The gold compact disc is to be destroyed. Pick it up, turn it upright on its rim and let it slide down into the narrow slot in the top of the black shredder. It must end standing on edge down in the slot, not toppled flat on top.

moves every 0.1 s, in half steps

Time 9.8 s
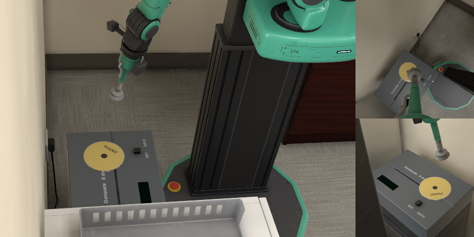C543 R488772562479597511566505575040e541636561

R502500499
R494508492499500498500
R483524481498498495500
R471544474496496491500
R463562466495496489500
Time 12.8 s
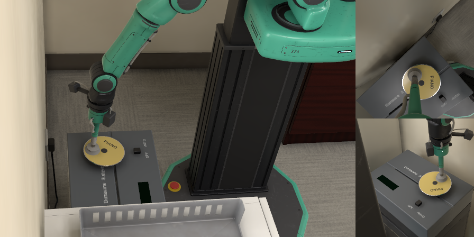C543 R474813548488599498547507588000e525681557

R507466497495498533500
R509470491493496534500
R512474488493496534500
R513476490493496534500
R514476492493496534500
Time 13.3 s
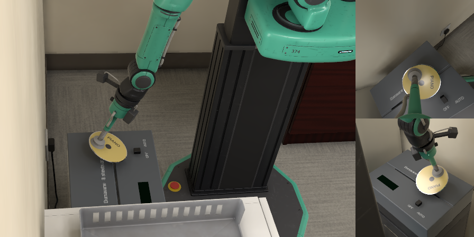C543 R478805546458590492539526588000e529668557

R515476489491494535500
R517478488494494536500
R516480486494494536500
R516480486494494536500
R518480487491494535500
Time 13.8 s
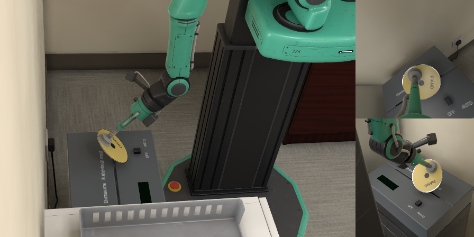C543 R483798543432572484523542588000e533670555

R518482487491496535500
R518484487492496536500
R517486488492498536500
R517490488492500536500
R515494489494500536500
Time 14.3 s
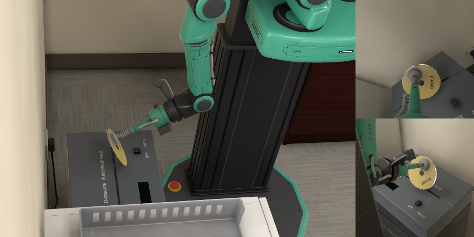C543 R488795540414545478506552585000e537683552

R515498489494502536500
R513500490492502536500
R512504492492502536500
R508504494494502536500
R506504495494502536500
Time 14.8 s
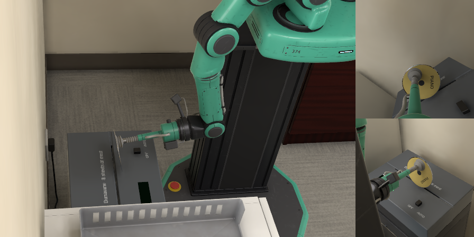C543 R491795538403513478489556582000e546705549

R505504496495502528500
R503502497496502521500
R499500498497500512500
hold
hold
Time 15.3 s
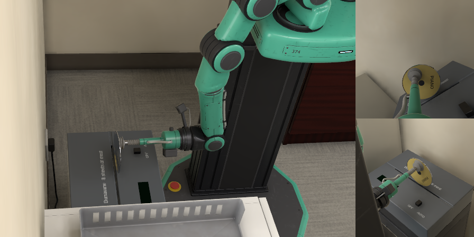C543 R492795538402498479481556580000e552717549

hold
hold
R497502499
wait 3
R499502498500504500500
R500504500500506500500
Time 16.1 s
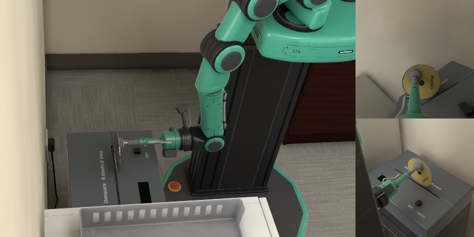C543 R492795538402499480483557581000e552717549

R502504499502508499500
R502504499502508499500
R502504499
hold
hold
hold
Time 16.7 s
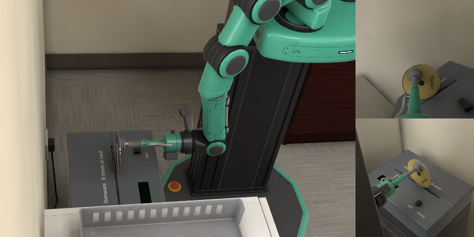C543 R493796538401499484486556582000e554718545

R497502499
R495504498
R493504499
R493504499
R493504499
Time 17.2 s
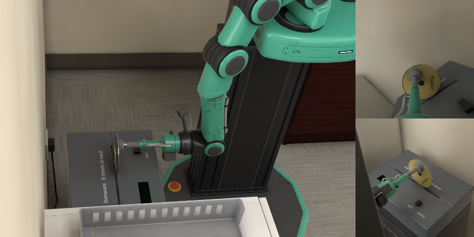C543 R492797538401499484486556582000e554718546

R493504499
R495506498
R495506498
R495506498
R493504499
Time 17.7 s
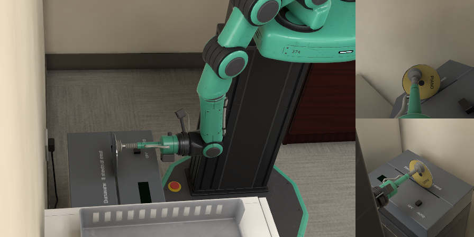C543 R491798538401499484486556582000e554719546

R493504499
R495508498
R497510499
R497510499
R497510499
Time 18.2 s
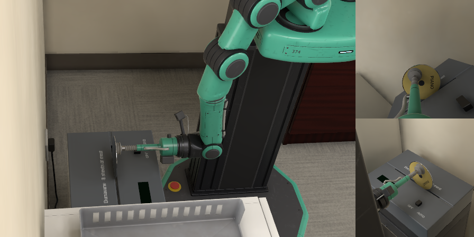C543 R491800538401499484486556582000e555721547

R497510499
R497512499
R498512501
R498512501
R499514498500500500500
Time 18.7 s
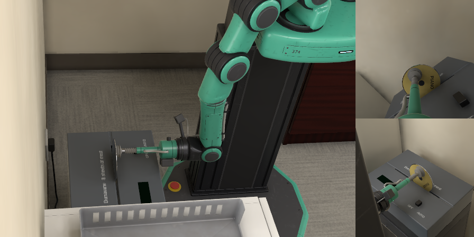C543 R491803538401499484486556582000e556724548

R499512498
R497512499
R498510501
R498506501
hold
hold
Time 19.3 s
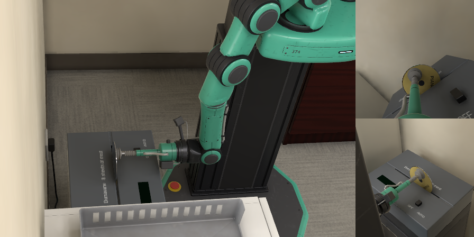C543 R491806538401499484486556582000e558727549

R499500498500500500530
hold
hold
hold
hold
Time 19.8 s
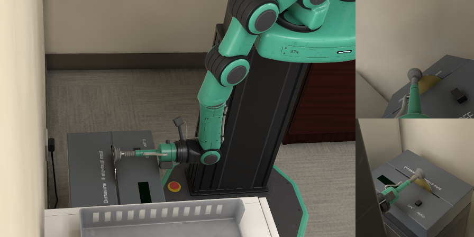C543 R490806538401499484486556582040e558727548

R520492504501494493500
R536486508503488483500
R544478511504490474500
R544470511506494469500
R539464509508498468500
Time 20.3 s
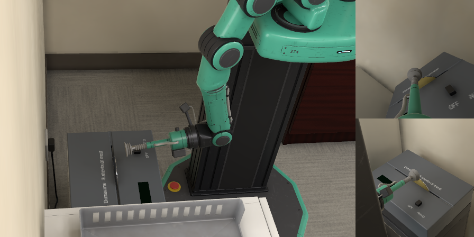C543 R499801539404518478491556582040e551711548

R531462506510498467500
R524460505509498465500
R520460504509498465500
R514460502509498465500
R510460502509498465500
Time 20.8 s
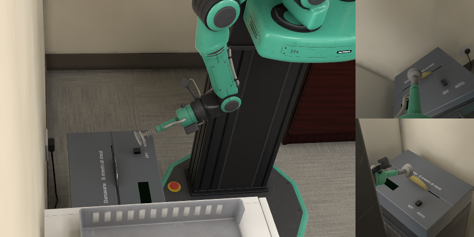C543 R506791541416549478507549587040e543681546

R504466500508498470500
R502474499507500477500
R502484499505500487500e508452508
hold
hold
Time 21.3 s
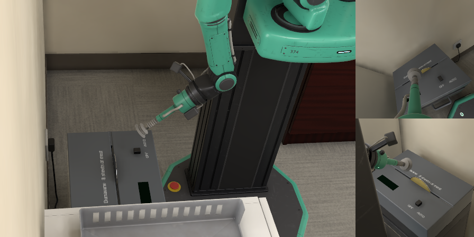C543 R506785541426564481514543589040e543663548

R500500500
hold
hold
hold
R502498499
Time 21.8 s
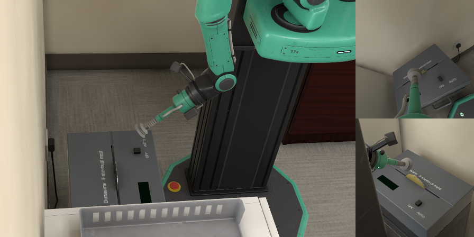C543 R506785541426564481514543589040e543663548

hold
hold
hold
hold
hold
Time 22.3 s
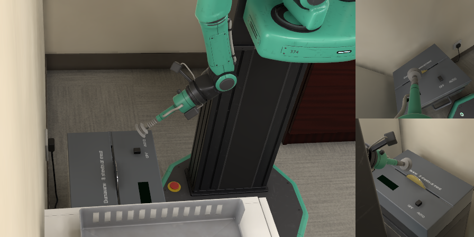C543 R506784541426564481514543589040e543663548

hold
hold
hold
hold
hold
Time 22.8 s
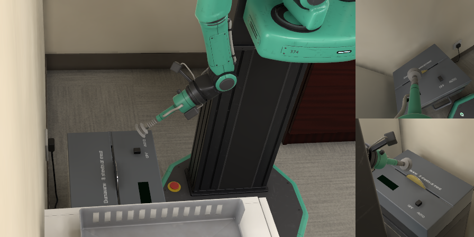C543 R506784541426564481514543589040e543663548

hold
hold
hold
hold
hold
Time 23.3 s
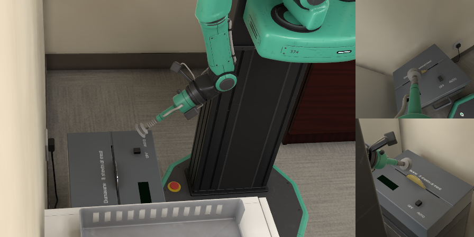C543 R506784541426564481514543589040e543663548

done
